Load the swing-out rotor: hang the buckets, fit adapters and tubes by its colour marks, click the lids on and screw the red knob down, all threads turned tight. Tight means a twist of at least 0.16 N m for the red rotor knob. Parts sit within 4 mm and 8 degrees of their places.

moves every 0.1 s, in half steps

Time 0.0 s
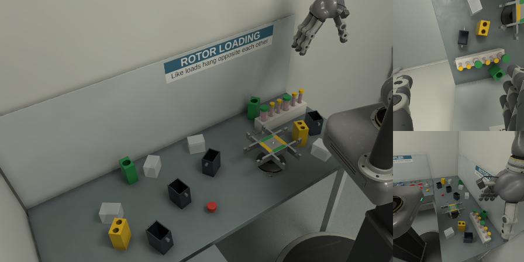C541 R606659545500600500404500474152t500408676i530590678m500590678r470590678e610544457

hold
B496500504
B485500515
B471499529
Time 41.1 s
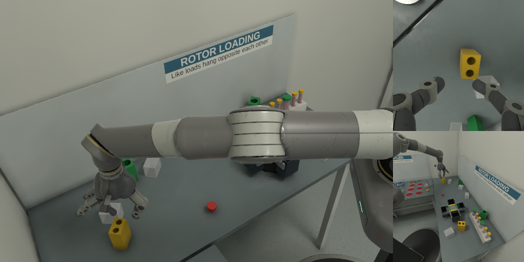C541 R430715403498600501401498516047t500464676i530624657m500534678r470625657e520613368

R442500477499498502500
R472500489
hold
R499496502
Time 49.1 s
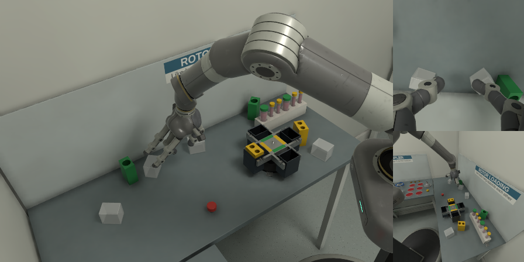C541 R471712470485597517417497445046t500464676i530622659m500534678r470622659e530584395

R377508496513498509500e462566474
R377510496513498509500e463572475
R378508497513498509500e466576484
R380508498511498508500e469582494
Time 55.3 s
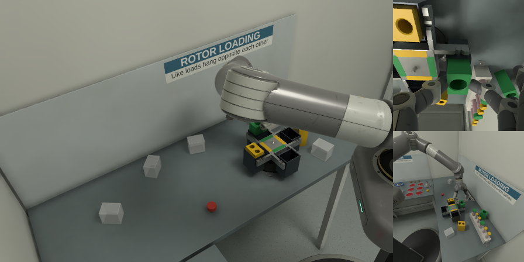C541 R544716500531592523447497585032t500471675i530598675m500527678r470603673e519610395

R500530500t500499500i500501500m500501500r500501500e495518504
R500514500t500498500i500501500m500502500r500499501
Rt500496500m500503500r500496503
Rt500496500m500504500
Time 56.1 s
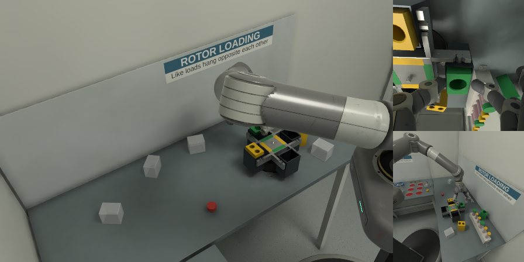C541 R544720500530592523447496585044t500465676i530603673m500532678r470604673e519612396

R520454504500510500500i500516489r500511492
R542460511499536502500i500511491m500501500r500507495
R559476516498562504500i500508493r500506494e503516554
R562488520497574505500i500504496r500507494e504528568
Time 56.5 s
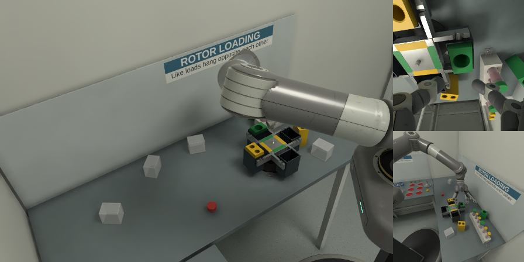C541 R553712502534593514471496596046t500464676i530619662m500534678r470618663e520610401

R558492518499578506500i500503497r500505496e509526576
R558494516500580504500e514522578
R559494514500582504500r500504496e519520579
R558494516502582505500i500503497e523518579
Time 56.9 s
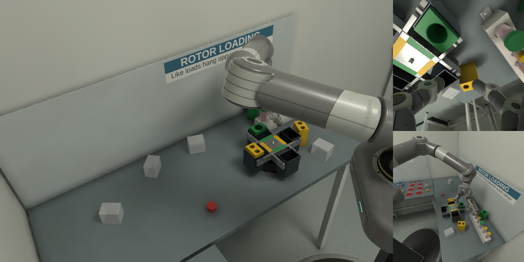C541 R566710505532594493533496594046t500464676i530618663m500534678r470623659e522616418

R558494516502580505500i500503497r500502498e527516576
R559492514502578505500i500503497e530514574
R559494514504578505500
R560500515505578503500i500505496
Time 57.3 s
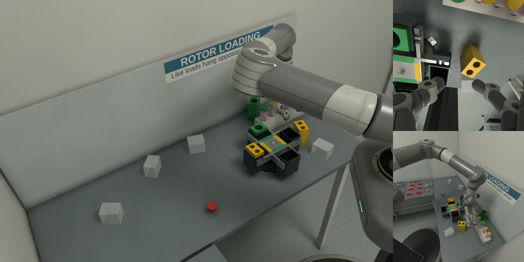C541 R577709508521596479577496564046t500464676i530616665m500534678r470625657e529619434

R559508514505574503500i500506495
R545526509504556502500
R527538505502532501500i500505496e514536528
R511528501500514500500i500505496e505526512
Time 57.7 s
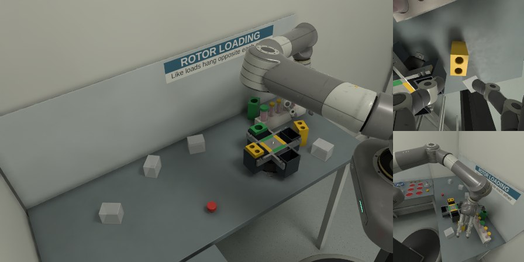C541 R588713510508596475598497519046t500464676i530618663m500534678r470625657e534625444

Ri500505496e501510503
R500500500i500504496
hold
R500502500i500502498
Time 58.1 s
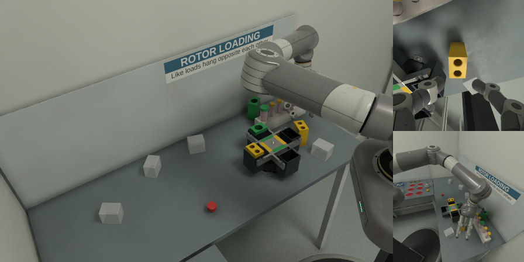C541 R588715510508596475599497516046t500464676i530624658m500534678r470625657e535626445

R500516500502496501500
R498534499502494501500
R498544499
R500544500500498500500t500504500m500495500
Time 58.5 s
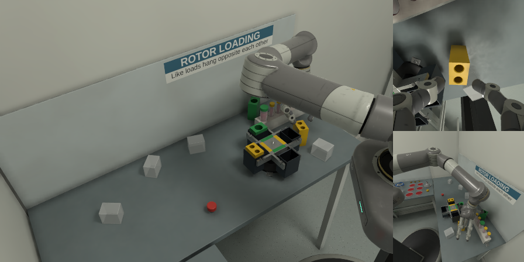C541 R588720510508597475598497519046t500464676i530625657m500534678r470625657e534630445

R502536501500498500500t500505500m500494500
R501526498
R500512500t500505500m500494500
R500504500t500505500m500494500
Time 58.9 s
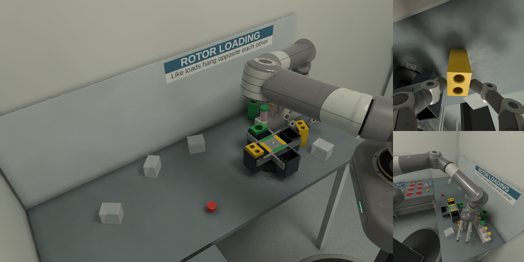C541 R588728510508596475598497520037t500468676i530625657m500529678r470625657e535633445

Rt500501500m500499499e495508497
Rt500505499i500497502m500491497r500498502
Rt500510497i500493506m500483494r500493506
R500496500t500514495i500493506m500477492
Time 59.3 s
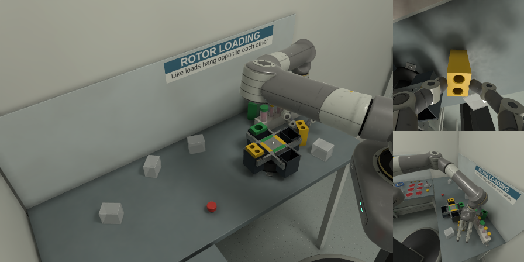C541 R588728510508597475598497520034t500470676i530622659m500527678r470623659e534634445

R500472500t500514495i500492506r500492506
R500444500500498500500t500515495i500492506m500478492r500492506
R497412496500488500500i500492506r500492506
R493390492500478500500i500492505r500492505e490426472
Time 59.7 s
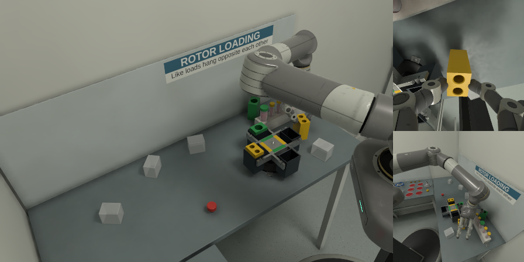C541 R588716510509597476597497523032t500471675i530613666m500526678r470613666e534625443

R478386477500470500500i500492505r500492505
R461398458498468499500i500492505r500492505
R442430439498468499500i500492505r500492505
R435468431498472499500i500492505r500492505
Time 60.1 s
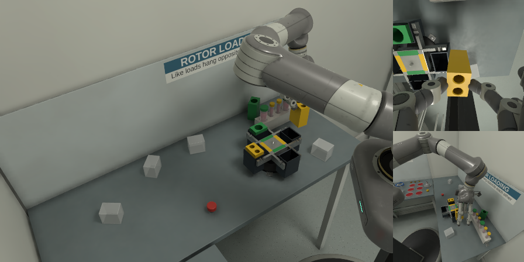C541 R580695502514597479589497545032t500471675i530604672m500526678r470604672e529609428

R451506448498482499500
R476530473498490499500e481524472
R495528493e491524495
R498510499
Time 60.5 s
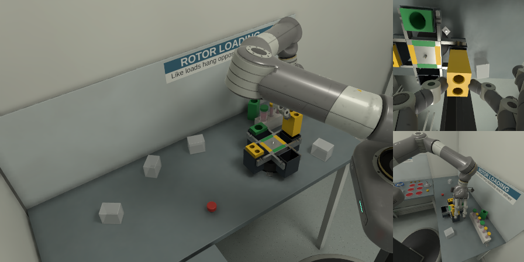C541 R574699494517597480584496553032t500471675i530598675m500526678r470598675e524611419

hold
hold
R500502500
R501506498498500499500
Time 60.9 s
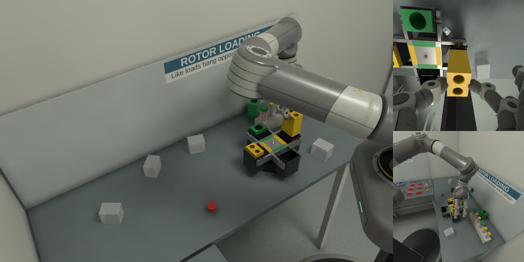C541 R573699494516597480585497553032t500471675i530598676m500526678r470598676e524611419

R502516496
R500530500
R500546500
R500556500
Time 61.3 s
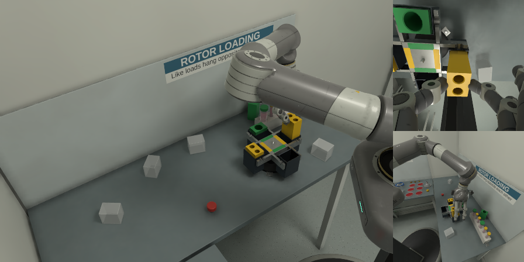C541 R574704494517596479585497553032t500471675i530598676m500526678r470598676e523615420

R500560500
R500558500t500511497m500483495r500500499e494542506
R500544500t500504499m500494499r500500499e495538502
R500530500t500499500m500501500r500501500
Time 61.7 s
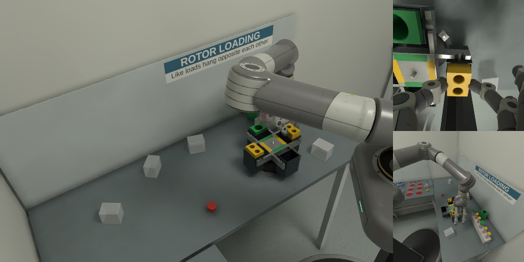C541 R574718494517596479585497553033t500470675i530598676m500527678r470597675e522624422

R500514500t500498500m500502500r500501500
Rt500497500m500503499
R500500500t500496500m500504500
Rt500495500i500513492m500504500r500512493
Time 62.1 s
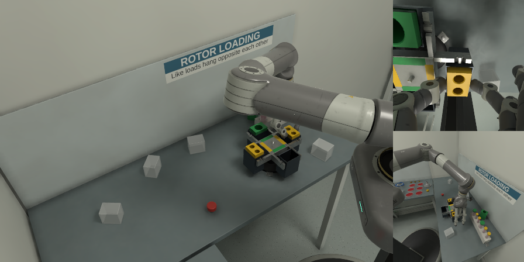C541 R574720494517596479585497553039t500467676i530598676m500530678r470598675e522625422

Rt500497500i500520487r500516490
R499494502t500496500i500520487m500504500r500515490
R494472511500496500500t500490500i500515489m500511500r500513491
R488452526500486500500i500509493r500512491
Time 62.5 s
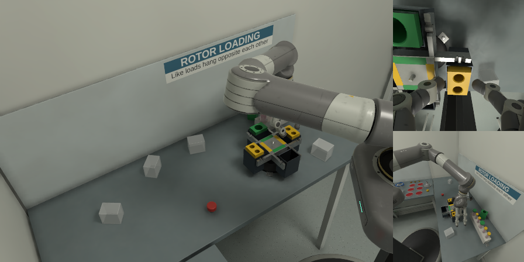C541 R573717495517596480584497554050t500462676i530619662m500535678r470615665e523623422

R481460544502458501500i500505496r500509492
R473480558502430501500i500504496r500505495
R471492557501416503500r500503497e504478497
R476496548501412503500r500503497e502476492
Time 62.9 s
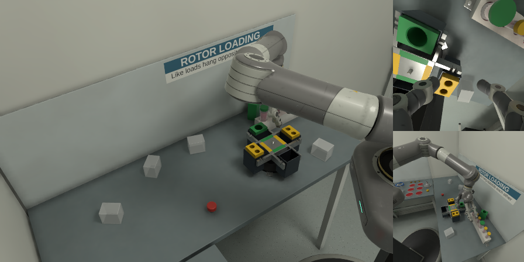C541 R568712506523597490550497586064t500455676i530624658m500543678r470620661e524616423

R481496542503412504500r500503497e503470490
R481496542503412504500r500503497e507462492
R481496542501410503500r500503497e513456500
R481496542501410503500r500503497e520450509
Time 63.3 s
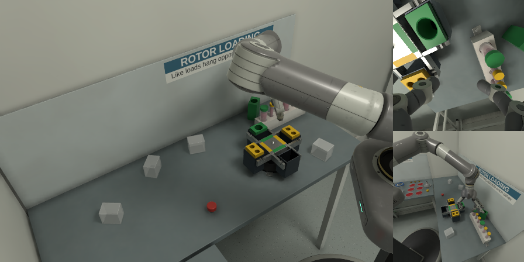C541 R563711516522597506483498599064t500455676i530625657m500543678r470619662e526608423

R483496543501412503500e528446520
R481496542500412504500r500503497e537444529
R482496545498412504500r500504497e545444538
R482496545499412502500e550448546
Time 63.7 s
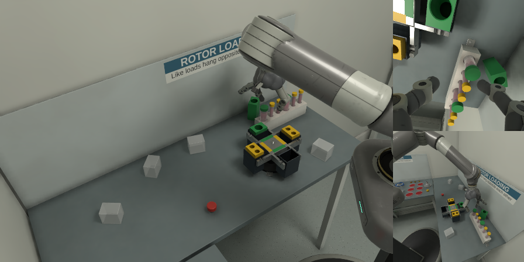C541 R559710526511598516425498566064t500455676i530625657m500543678r470616664e534596429

R482494545498412504500e556452551
R482494545496412503500r500505496e562462557
R484496546497410501500r500505496e565472561
R484496546497410501500r500504496e563484560
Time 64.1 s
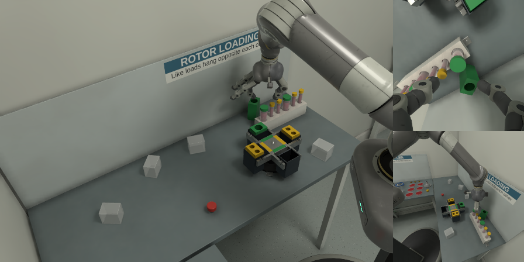C541 R555709537498599517400498502064t500455676i530625657m500543678r470622659e547588442

R482496545497412501500e560496560
R481496547497412501500r500503497e558508561
R477498554497412501500r500503497e554524564
R476508556497416501500e555538566
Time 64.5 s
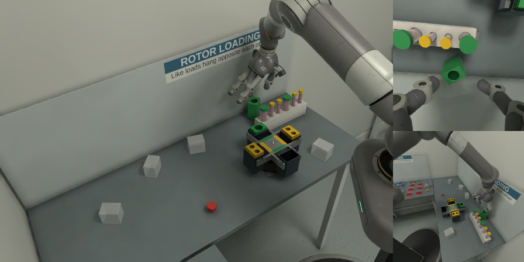C541 R550708547489599510421497438064t500455676i530625657m500543678r470621660e560590455

R482528545498438499500e553542561
R489542528500464500500e543538546
R495530513501484503500r500503497e526524528
R498510504502496501500e511504508
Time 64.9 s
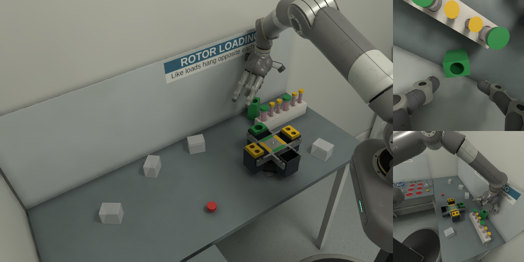C541 R547715555487599504446496416064t500455676i530625657m500543678r470620661e569599466

Re500498500
Rr500503497
hold
R500502500r500503497
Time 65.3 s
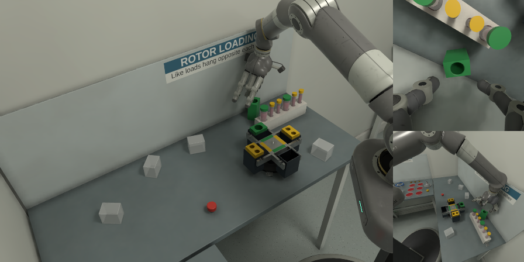C541 R547715555487599505446497416064t500455676i530625657m500543678r470619662e569599466

R504516497500496500500r500503497e511504508
R507532495499492502500r500503497e523510517
R508542498499494502500r500503497e525516521
R504544500500496500500t500504500m500496500r500508493e522520519
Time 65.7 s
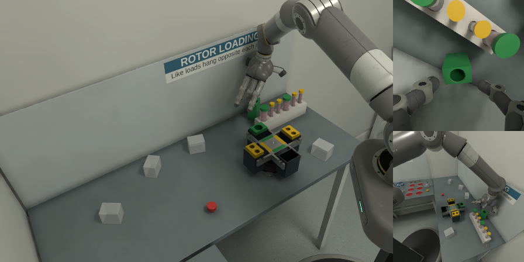C541 R548720554486599504449496414064t500455676i530625657m500543678r470617664e573601469

R500536500t500505500m500495500e516518516
R498528499m500495500e510514510
R500512500t500505500m500495500
Rt500505500m500495500
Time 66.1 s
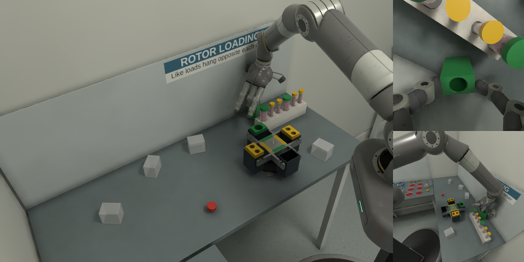C541 R548728554486599504450496413056t500459676i530625657m500538678r470622660e575604471

Rt500499500m500495500
Rt500504499i500498502m500492498r500502498
Rt500510498i500494505m500484496r500498502
Rt500516496i500493506m500478493r500494505
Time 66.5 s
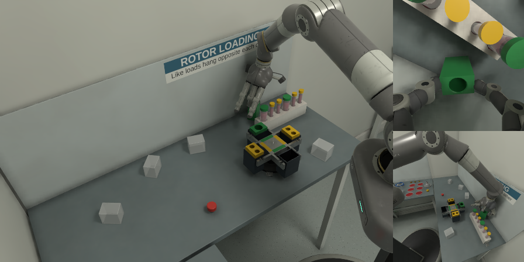C541 R548728554486599504450496413052t500460676i530621660m500535678r470620661e575604471

Ri500492506m500479494r500492506
Rt500516496i500492506m500478494r500491506
R500494500i500492506r500494504
R500470500i500492505r500498501
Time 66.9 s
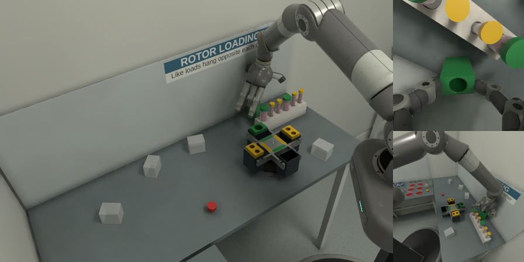C541 R548727554486599504450496413051t500461675i530612667m500535678r470606672e575604471

R500440500i500492505
R500406500500504500500i500492505r500503498
R502386496500508500500i500492505
R503376486500514500500i500492505
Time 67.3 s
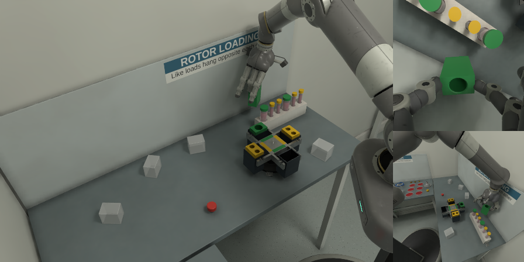C541 R549705554486599505446497416051t500461675i530603672m500535678r470604673e576592466

R508384465498518499500i500492504
R513416430498522499500e496412432
R520454401498522499500e497410418
R523484383498522499500i500497501e501418419
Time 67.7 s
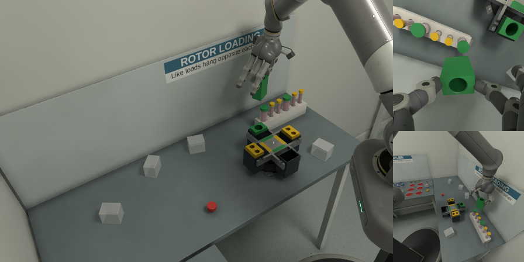C541 R552690537487599508433497426051t500461675i530596676m500535678r470604673e576572451

R525502375498524499500
R526510373498524499500
R526510373498522499500
R526510373498522499500
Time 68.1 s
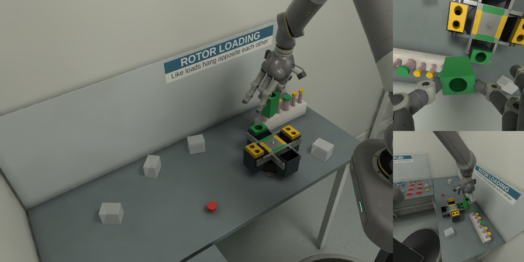C541 R558692509488599510421497439051t500461675i530594676m500535678r470604673e579557434

R526512373498522499500
R525510375496522498500
R524510376496522498500
R525510379498518499500
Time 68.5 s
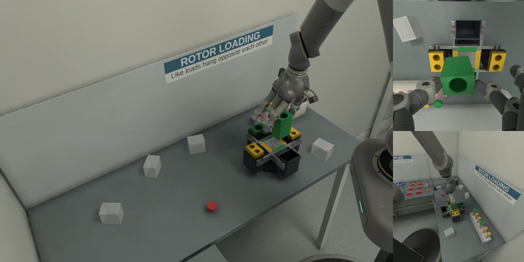C541 R563694481490599511412497453051t500461675i530594676m500535678r470604673e585547418

R525512384498512499500
R518518412498508499500
R510524448e497500489
R503518479e490504501
